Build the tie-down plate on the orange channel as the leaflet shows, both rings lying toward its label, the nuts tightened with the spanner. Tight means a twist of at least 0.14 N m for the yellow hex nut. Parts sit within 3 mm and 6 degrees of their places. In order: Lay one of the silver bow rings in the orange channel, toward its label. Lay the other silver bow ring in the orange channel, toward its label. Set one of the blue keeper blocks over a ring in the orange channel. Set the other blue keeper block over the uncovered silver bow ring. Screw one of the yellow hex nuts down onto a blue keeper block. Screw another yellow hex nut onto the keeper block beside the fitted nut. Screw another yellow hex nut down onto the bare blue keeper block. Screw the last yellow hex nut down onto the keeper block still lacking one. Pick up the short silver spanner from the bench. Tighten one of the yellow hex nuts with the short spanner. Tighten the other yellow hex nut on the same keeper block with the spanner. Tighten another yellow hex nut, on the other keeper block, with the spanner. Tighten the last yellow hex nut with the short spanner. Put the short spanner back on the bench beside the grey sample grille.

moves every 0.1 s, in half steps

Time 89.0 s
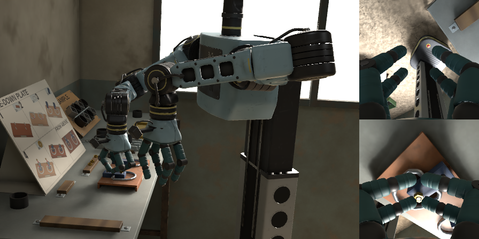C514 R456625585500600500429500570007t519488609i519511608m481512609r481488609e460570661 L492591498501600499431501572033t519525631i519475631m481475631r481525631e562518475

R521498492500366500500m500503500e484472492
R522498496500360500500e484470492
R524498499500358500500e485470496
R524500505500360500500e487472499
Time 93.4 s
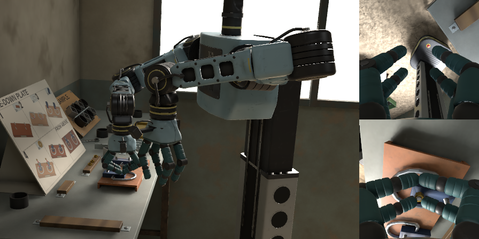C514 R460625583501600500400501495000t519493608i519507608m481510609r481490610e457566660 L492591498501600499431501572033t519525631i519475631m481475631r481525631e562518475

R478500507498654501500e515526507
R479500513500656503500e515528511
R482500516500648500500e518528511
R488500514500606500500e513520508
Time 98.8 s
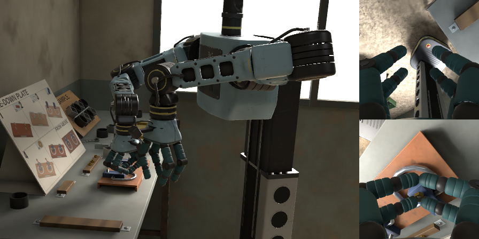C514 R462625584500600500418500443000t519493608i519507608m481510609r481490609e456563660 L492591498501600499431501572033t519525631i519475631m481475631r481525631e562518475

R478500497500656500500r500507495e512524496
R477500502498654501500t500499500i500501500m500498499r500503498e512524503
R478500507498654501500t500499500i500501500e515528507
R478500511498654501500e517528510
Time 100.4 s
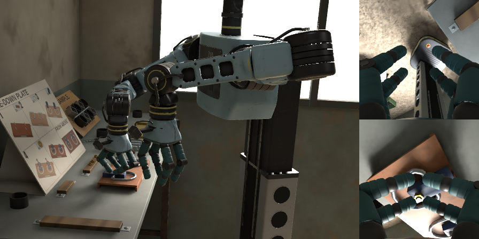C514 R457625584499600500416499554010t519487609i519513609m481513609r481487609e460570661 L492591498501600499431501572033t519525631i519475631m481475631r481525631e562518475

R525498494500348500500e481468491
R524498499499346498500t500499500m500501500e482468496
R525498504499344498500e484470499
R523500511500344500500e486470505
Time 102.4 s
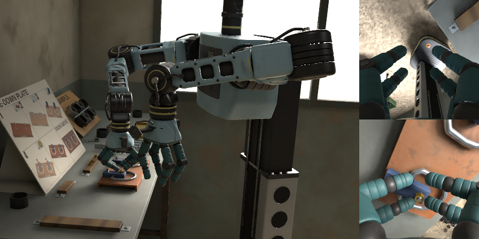C514 R458625592500600500590500543012t519486609i519514609m481514609r481486609e452547665 L492591498501600499431501572033t519525631i519475631m481475631r481525631e562518475

hold
hold
hold
R502498503498510501500t500505500i500495500m500495500r500505500
R505498504498526501500e500498503
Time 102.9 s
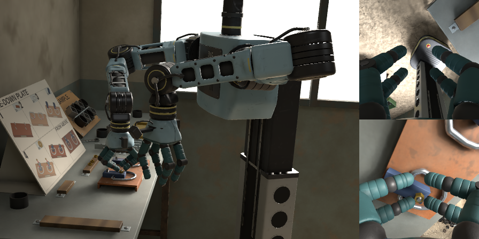C514 R458625592500600500591500541008t519488609i519512609m481513609r481488609e452547665 L492591498501600499431501572033t519525631i519475631m481475631r481525631e562518475

R511498505500566500500t500505500i500495500m500495500r500505500
R518500504500608500500t500505500i500495500m500495500r500505500
R524500502500638500500t500505500i500495500m500499500r500500499
R523500498500650500500t500503500i500497500r500501499e506526501
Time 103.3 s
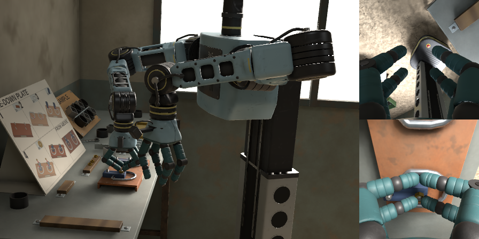C514 R461625593499600500598501483000t519494609i519507609m481510610r481490610e452549666 L492591498501600499431501572033t519525631i519475631m481475631r481525631e562518475

R522500493499654498500t500500499i500499498m500497497r500503497e506528495
R521500487499656498500e506526491
R517500483499656498500r500503498e506530488
R513500481500656500500i500498498m500495497r500504498e507532485
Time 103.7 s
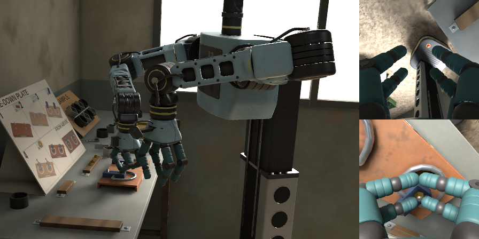C514 R464625590500600500548500412000t519493608i519507608m481511610r481490609e453553665 L492591498501600499431501572033t519525631i519475631m481475631r481525631e562518475

R507500480500656500500t500502498i500496497m500493495r500507496e508534484
R502500479500656500500t500503498i500495497m500492495e508532484
R496500478497656500500t500501499i500498499m500494496r500505497e509532486
R492502479498656501500t500499500i500501500m500496497r500503498e509532486
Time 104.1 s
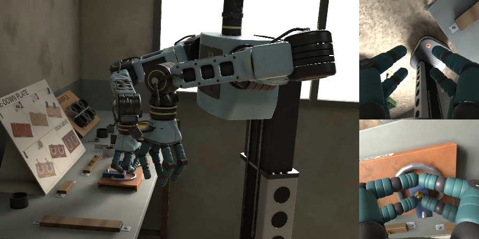C514 R464625587500600500472500404000t519494608i519506607m481511610r481490609e455559662 L492591498501600499431501572033t519525631i519475631m481475631r481525631e562518475

R487502482498656501500e512532489
R482502486498656501500e513532491
R478500491498656501500t500501500i500499499m500495497r500504498e514530495
R476500495498656501500t500503499i500496498m500493495r500507496e514530499
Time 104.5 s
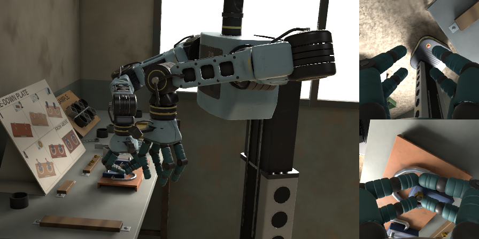C514 R462625584500600501407500462000t519492608i519507607m481510610r481490609e456564660 L492591498501600499431501572033t519525631i519475631m481475631r481525631e562518475

R476500501498654501500t500503498i500495497m500492494e515530504
R478502507498654501500m500493495r500508495e516530508
R479502513498654501500t500499500i500500501m500497498r500504498e517530513
R480502517498648501500e518526514
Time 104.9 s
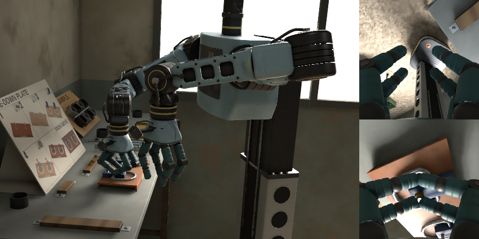C514 R457625584500600500418500558000t519493608i519506607m481508608r481491609e459569661 L492591498501600500431501572033t519525631i519475631m481475631r481525631e562518475

R486502515498606501500
R493500510498558501500
Rt500501500i500499499m500498499r500504498
Rt500503498i500497497m500496497r500506496
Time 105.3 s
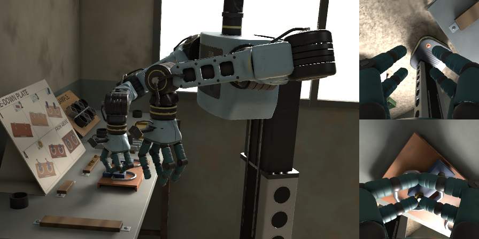C514 R456625585500600499444500583000t519492608i519506608m481508608r481491609e461571662 L492591498501600499431501572033t519525631i519475631m481475631r481525631e562518475

Ri500496497m500495497r500507495
Rt500502499i500498499m500497498r500505497
Rt500500501i500501501m500499500r500503499
R500500503500490500500t500498501i500502501m500501500r500501499
R503500500500476500500t500495501i500505501m500504501r500498500
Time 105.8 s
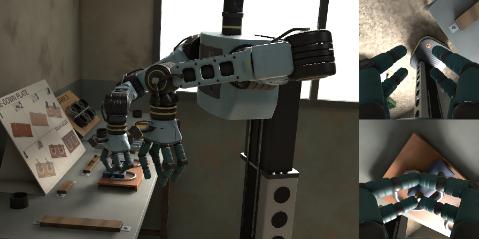C514 R456625585500600499444500583000t519493608i519507608m481508608r481490609e461571662 L492591498501600499431501572033t519525631i519475631m481475631r481525631e562518475

R508500497500438500500t500493501i500507501m500506501r500496500
R514500492500398500500m500506501r500495500
R518498491500368500500
R524498492500356500500i500502500r500498500e482470489
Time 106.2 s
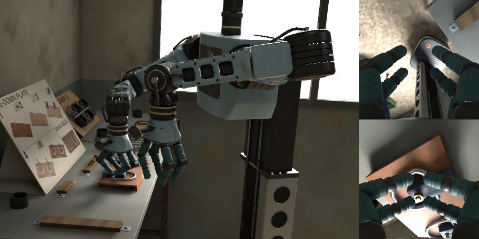C514 R457625584500600500417500556010t519486609i519513609m481513609r481487609e459569661 L492591498501600499431501572033t519525631i519475631m481475631r481525631e562518475

R525498497500352500500e481468494
R525498504500350500500e483468497
R524498509500350500500e486470501
R522500513500350500500e486470505
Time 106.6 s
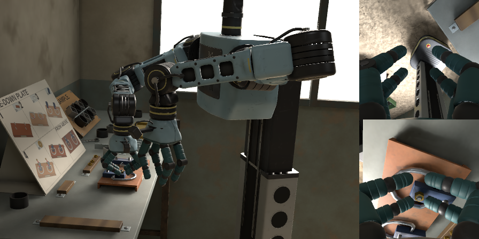C514 R461625584499600500406499465012t519486609i519514609m481514609r481486609e457564660 L492591498501600499431501572033t519525631i519475631m481475631r481525631e562518475

R520500517500352500500
R515500521500352500500
R512498523502352499500
R506500525502352499500
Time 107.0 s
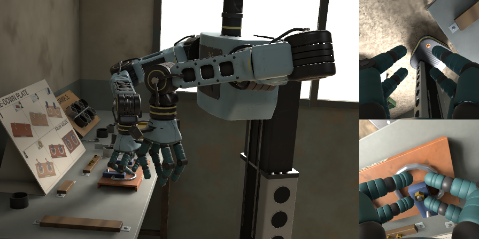C514 R464625587499600499465499406012t519486609i519514609m481514609r481486609e455559662 L492591498501600499431501572033t519525631i519475631m481475631r481525631e562518475

R502498526502350499500e491466514
R496500525500350500500e491464514
R492500523500350500500e491464512
R490500520500356500500
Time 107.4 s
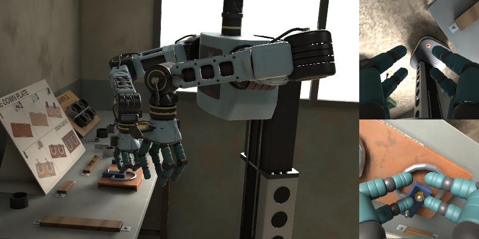C514 R464625590500600499549500413012t519486609i519514609m481514609r481486609e453554665 L492591498501600499431501572033t519525631i519475631m481475631r481525631e562518475

R491500514501394502500
hold
R499500506500478500500
hold
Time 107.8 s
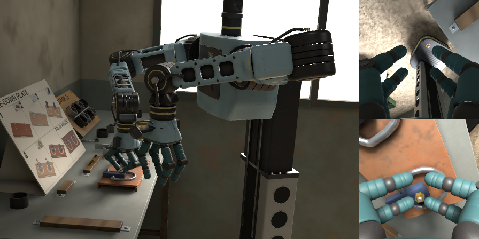C514 R463625592500600500583500444012t519486609i519514609m481514609r481486609e453551666 L492591498501600499431501572033t519525631i519475631m481475631r481525631e562518475

hold
hold
R503498500500510500500t500505500i500495500m500495500r500505500
R506498498500526500500
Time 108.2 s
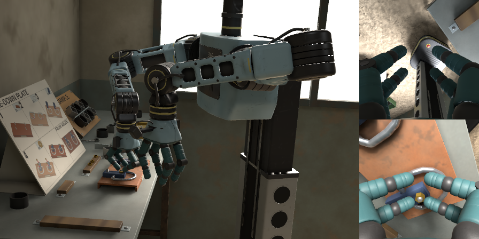C514 R462625592500600500582500443011t519486609i519513609m481514609r481486609e453551666 L492591498501600499431501572033t519525631i519475631m481475631r481525631e562518475

R510500493500566500500t500505500i500495500m500495500r500505500
R513500488500604500500t500505500i500495500m500495500r500505500
R513500483500632500500t500505500i500495500m500495500r500505500e505526484
R509500481500644500500t500501499i500499499m500499499r500501499e505526484
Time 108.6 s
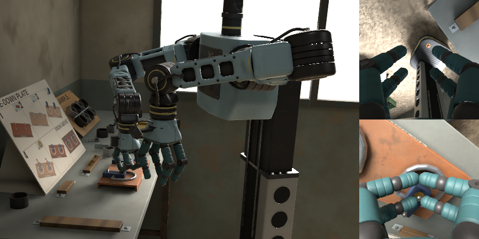C514 R464625590500600500546500411000t519493610i519507609m481509610r481490610e453554664 L492591498501600499431501572033t519525631i519475631m481475631r481525631e562518475

R505500479500648500500t500500498i500499498m500497497r500503497
R500502480500650500500
R495500479498650501500t500501499i500498498m500496497r500504497
R490500483498650501500t500503498i500496497m500494495r500506495
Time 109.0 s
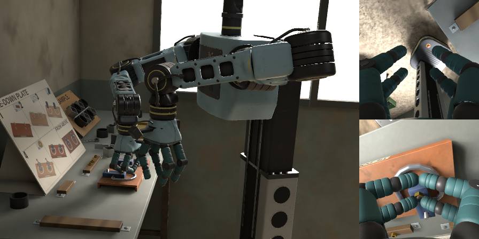C514 R464625586500600501453500412000t519493608i519507608m481510610r481490610e455560661 L492591498501600499431501572033t519525631i519475631m481475631r481525631e562518475

R487500485498650501500i500496497m500493495r500507495e510526490
R482500489498650501500t500501499i500498498m500495496r500505496
R480500493498650501500t500499500i500500501m500497498r500503498
R479500498498650501500
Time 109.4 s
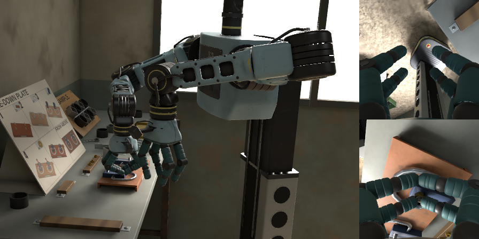C514 R461625584500600501405500468000t519493608i519506607m481510609r481490610e457564660 L492591498501600499431501572033t519525631i519475631m481475631r481525631e562518475

R478500504498650501500
R479500505498642501500e514524505
R485500506498600501500t500502499i500498498m500494496r500506496
R494500505498554501500t500503498i500496496m500492494r500508494
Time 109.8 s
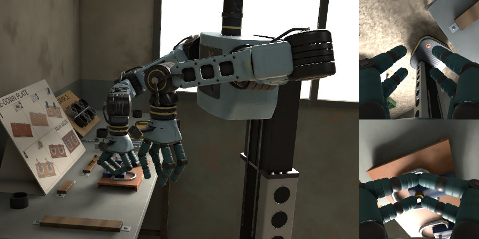C514 R458625584500600500413500549000t519493608i519506608m481510610r481490610e459569660 L492591498501600499431501572033t519525631i519475631m481475631r481525631e562518475

R498500504
Rt500500501i500501500m500497497r500504497
Rt500500501i500501501m500497498r500504498
R501500502500500500500
R501486502t500499500i500501500m500498498r500503498
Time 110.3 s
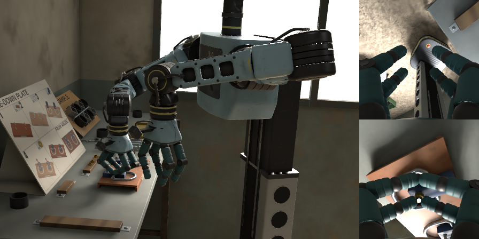C514 R457625584500600500415500553000t519493608i519507608m481510610r481490610e459569661 L492591498501600499431501572033t519525631i519475631m481475631r481525631e562518475

R501462502t500494501i500505501m500502499r500498499
R498442507500486500500t500490500i500510501m500508499r500493499
R494436512500460500500t500489501i500511501m500510501r500490501
R487448519501430502500r500492500
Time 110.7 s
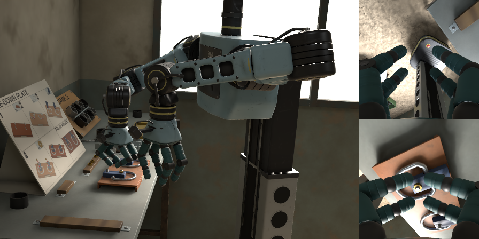C514 R457618585500600499411500546015t519484609i519515609m481515609r481485609e458566662 L492591498501600499431501572033t519525631i519475631m481475631r481525631e562518475

R482470526501406502500t500496500
R477486529502392499500m500502500r500498500
R475496531502386499500e491468524
R475498531502384499500e492468526
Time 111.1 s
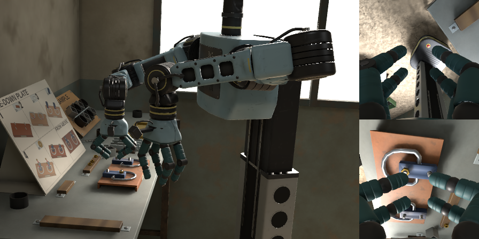C514 R453614589500600500400500490023t519480609i519519609m481519609r481481609e456561665 L492591498501600499431501572033t519525631i519475631m481475631r481525631e562518475

R474498529500384500500e493470525
R477498529500384500500e496474525
R477500529500384500500e498476524
R477498529500384500500
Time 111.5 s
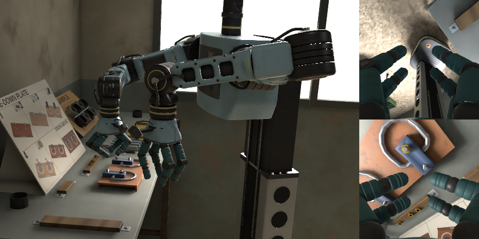C514 R449614593500600500428500431023t519480609i519519609m481519609r481481609e455556670 L492591498501600499431501572033t519525631i519475631m481475631r481525631e562518475

R475500531500384500500
R475498531500384500500
R477498529500384500500
R477498529501384502500
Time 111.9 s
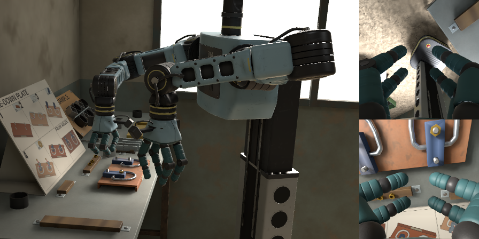C514 R445614597500600499478499402023t519480609i519519609m481519609r481481609e455553674 L492591498501600499431501572033t519525631i519475631m481475631r481525631e562518475

R477500529501384502500
R475500531501384502500e501480519
R475500531500384500500e501478519
R475498531500384500500
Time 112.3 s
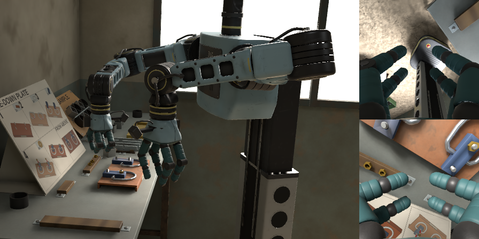C514 R441614603500600500551500414023t519480609i519519609m481519609r481481609e456550677 L492591498501600499431501572033t519525631i519475631m481475631r481525631e562518475

R475498531500384500500
R477498529501382502500
R477500529501382502500
R477500529501384502500
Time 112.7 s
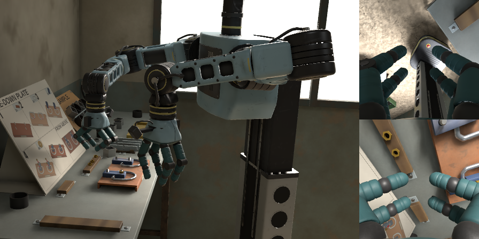C514 R436614607500600500594500465023t519480609i519519609m481519609r481481609e457548681 L492591498501600499431501572033t519525631i519475631m481475631r481525631e562518475

R477500529501386502500
R478510528500396500500
R482528523500412500500e502498506
R487544517500438500500
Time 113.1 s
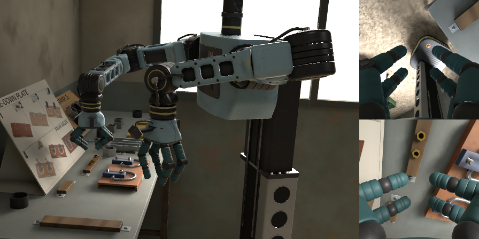C514 R433616611500600500597500525023t519480609i519519609m481519609r481481609e458547683 L492591498501600499431501572033t519525631i519475631m481475631r481525631e562518475

R494552509
R501542504
R502526503
hold
